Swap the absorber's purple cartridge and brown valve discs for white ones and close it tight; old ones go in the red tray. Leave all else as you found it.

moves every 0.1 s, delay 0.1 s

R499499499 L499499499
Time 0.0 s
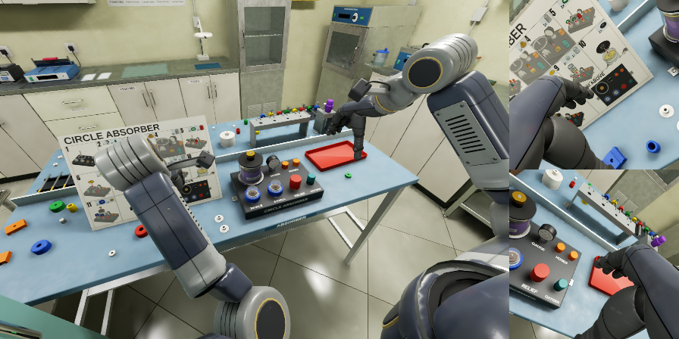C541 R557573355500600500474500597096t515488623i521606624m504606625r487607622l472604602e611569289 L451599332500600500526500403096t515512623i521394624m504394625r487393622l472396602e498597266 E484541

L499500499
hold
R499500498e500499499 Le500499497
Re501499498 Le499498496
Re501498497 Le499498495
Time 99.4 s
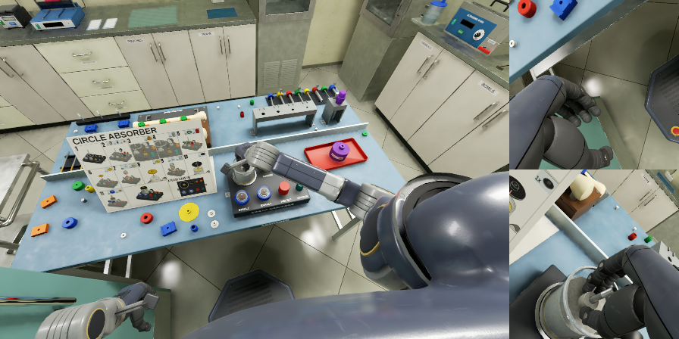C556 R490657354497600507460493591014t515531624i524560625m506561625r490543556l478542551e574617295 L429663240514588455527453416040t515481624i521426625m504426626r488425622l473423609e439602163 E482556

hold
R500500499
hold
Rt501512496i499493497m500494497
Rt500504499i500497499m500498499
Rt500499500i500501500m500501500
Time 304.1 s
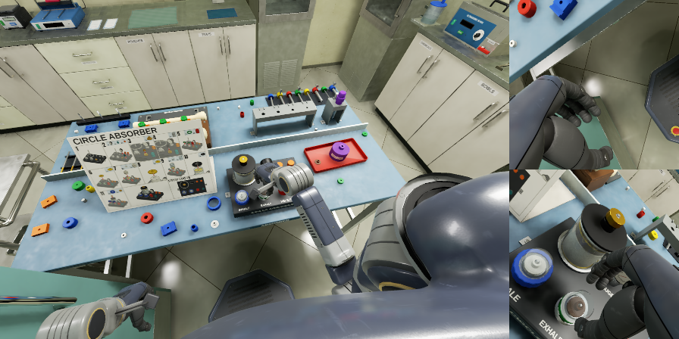C556 R508660332500600500455500589044t515517625i524576626m506576625r490540566l478540560e558632246 L429663240514588455527453416040t515481624i521426625m504426626r488425622l473423609e439602164 E482556

R501512499
R500507499t500505500i500495500m500496500
R500504500i500494500m500495500
Rt500505500i500494500m500495500
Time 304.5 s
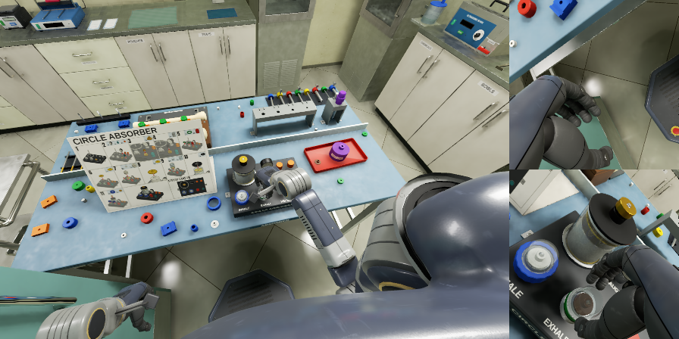C556 R508664332500600500455500589039t515520625i524574626m506574625r490540566l478540560e559632245 L429663240514588455527453416040t515481624i521426625m504426626r488425622l473423609e439602164 E482556

Rt500500499i500494500m500495500
Ri500499500m500495500
Rt500506499i500498499m500499499
Rt501512499i500497499m500499499r500500498l501500498
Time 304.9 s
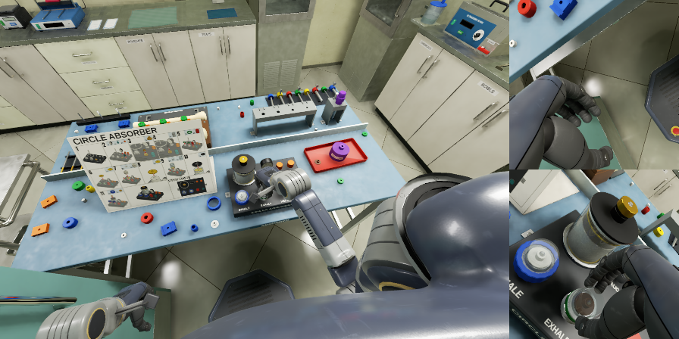C556 R509664333500600500455500589036t515519624i524569626m506569626r490540566l478540560e559632245 L429663240514588455527453416040t515481624i521426625m504426626r488425622l473423609e439602164 E482556

Rt500511499r500500497
Rt500508499i499496499m500497499r500500497l501500497
Rr500500497
Rr500500497l500500498
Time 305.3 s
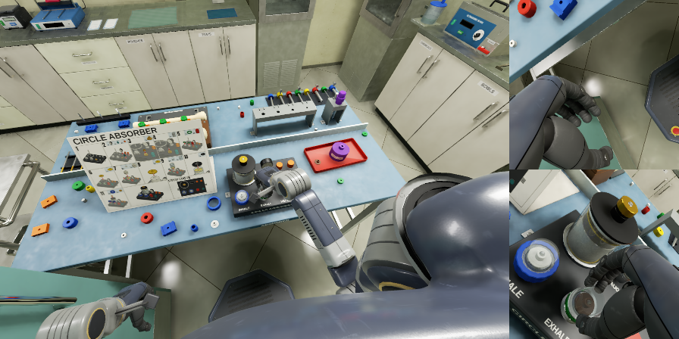C556 R509664333500600500455500589034t515521624i524570625m506571625r490540563l479540557e559632245 L429663240514588455527453416040t515481624i521426625m504426626r488425622l473423609e439602164 E482556

Rr500500497l500500498
Rt501508498r500500497l500501498
Rl501501498
Rt501509498r500501498l500501498
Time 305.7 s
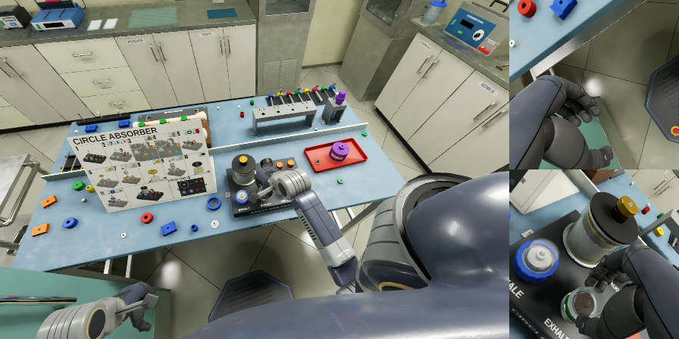C556 R509664333500600500455500589034t515521624i524570625m506571625r490540559l479541554e559632245 L429663240514588455527453416040t515481624i521426625m504426626r488425622l473423609e439602164 E482556

Ri499495499m500496499l500501498
R501500500
Rr500501499l500501498
hold
R500496500
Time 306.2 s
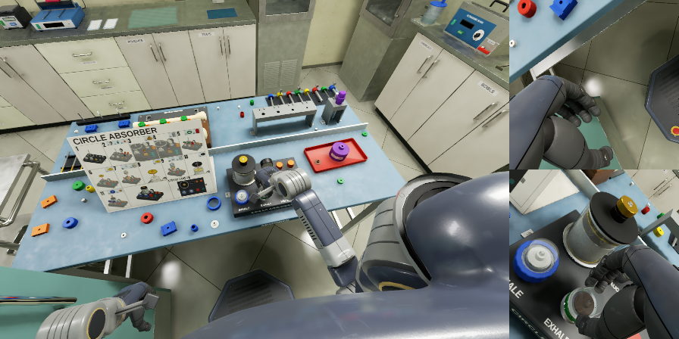C556 R509664333500600500455500589034t516521624i523570625m507571625r490541557l478542551e559632245 L429663240514588455527453416040t515481624i521426625m504426626r488425622l473423609e439602164 E482556

R500488500t500509499i500495499r499501499
R502482500
R504480500500501500500
R513480502500503500500
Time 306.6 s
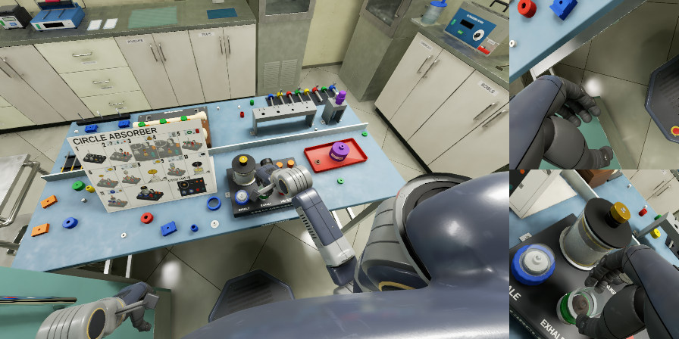C556 R509659333500600500455500589034t515521624i524570625m507571625r490542556l478542551e557632246 L429663240514588455527453416040t515481624i521426625m504426626r488425622l473423609e439602164 E482556

R527481504500504499500
R540484506500505500500
R549488508500507500500
R554493509500507500500
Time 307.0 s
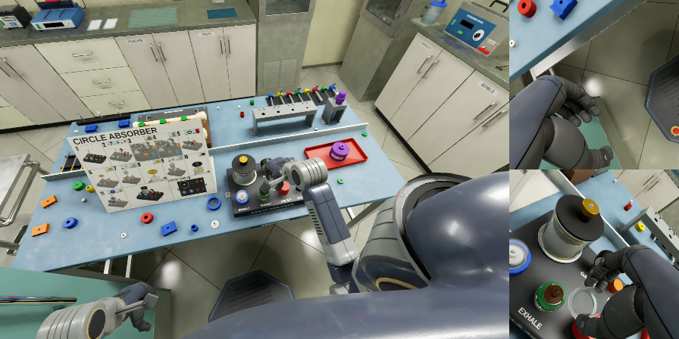C556 R522651335500600500462500592034t515521624i524570625m507571625r490542556l478542551e555633245 L429663240514588455527453416040t515481624i521426625m504426626r488425622l473423609e439602164 E482556

R554499509500507500500
R553506509500507500500
R552513509500507500500
R548523508500508499500
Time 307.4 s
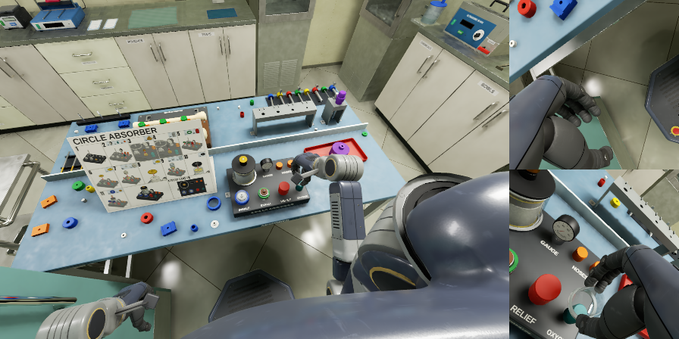C556 R546652339499600500472500596034t515521624i524570625m507571625r490542556l478542551e550633245 L429663240514588455527453416040t515481624i521426625m504426626r488425622l473423609e439602164 E482556

R541532507500508499500
R532539505500507500500e506499494
R521542503500506500500e511498490
R511538501501505499500e510498489
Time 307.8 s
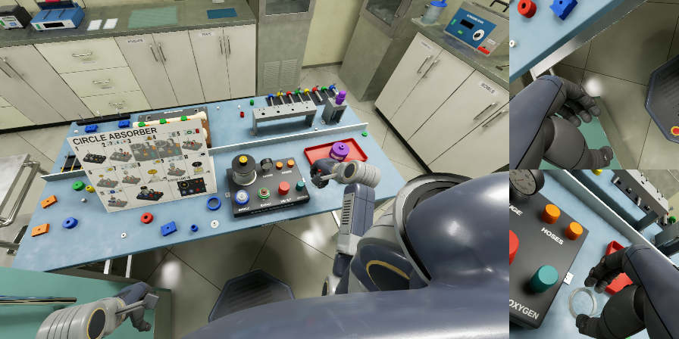C556 R562667341499600500482500598034t515521624i524570625m507571625r490542556l478542551e551633244 L429663240514588455527453416040t515481624i521426625m504426626r488425622l473423609e439602164 E482556

R505530500501503499500e507498492
R502522499
R500513500500501500500
R499507500t500504499i500499500m500498499
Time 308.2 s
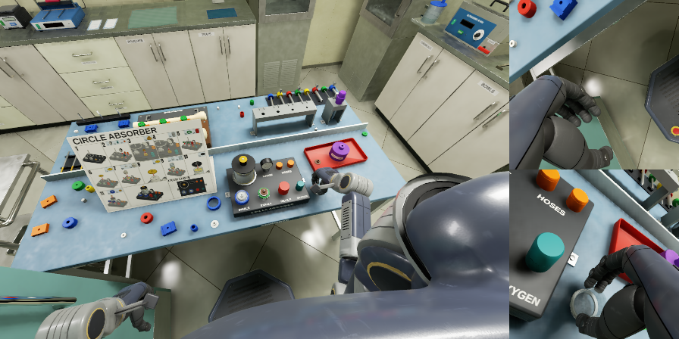C556 R564679342500600500486500599033t515522624i524568625m507571625r490542556l478542551e552632242 L429663240514588455527453416040t515481624i521426625m504426626r488425622l473423609e439602164 E482556

Rt500499500i500499500m500499500
Rt500498500i500502500m500501500
Rt500498500i500503500m500503500
Rt500497500i500505500m500504500
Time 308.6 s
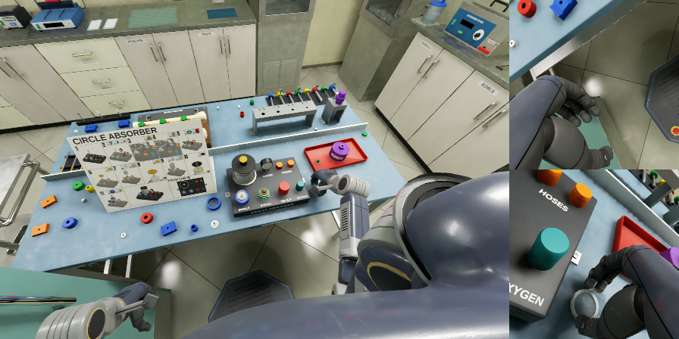C556 R564680342500600500487500599036t515520624i524569625m507572625r490542556l478542551e553632241 L429663240514588455527453416040t515481624i521426625m504426626r488425622l473423609e439602164 E482556

Rt500497500m500504500
Rt500498500i500504500m500502500r500500503l500498504
R500495499i500503500r500499504l500499503
R500488499r500498507l501498506
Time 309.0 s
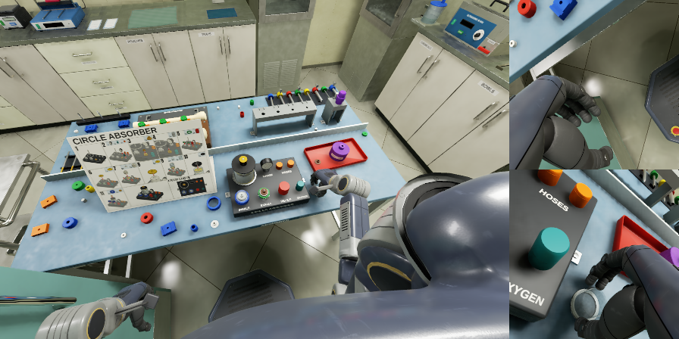C556 R564680342500600500487500599043t515517624i524574625m507576625r490542558l478541553e553632241 L429663240514588455527453416040t515481624i521426625m504426626r488425622l473423609e439602164 E482556

R498479499r500499505l500500503
R493470498500499500500r500500504l500500503
R482465496500498500500r500500502l500500502
R469465494500496500500r500500502
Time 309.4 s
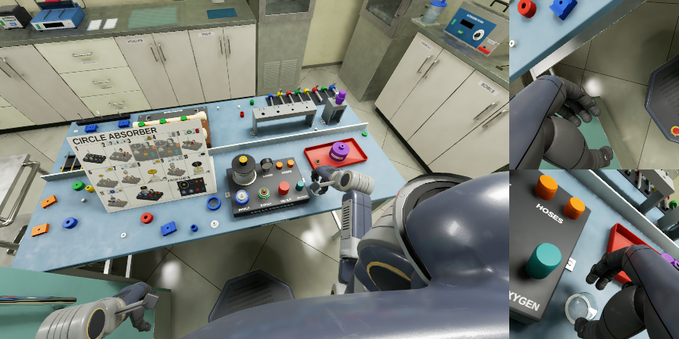C556 R561670341500600500486500599044t515517624i524575625m507576625r490540564l478540557e552632241 L429663240514588455527453416040t515481624i521426625m504426626r488425622l473423609e439602164 E482556

R459468492500495500500t500509500i500492500m500492500l501499502
R453473491500495500500t500503500i499499500m500499500
R450479490500495500500t500510499i499496500m500496499r500500499l501500500
R449483490499495500500t500504500i500496500m500495500r500500501l500500501
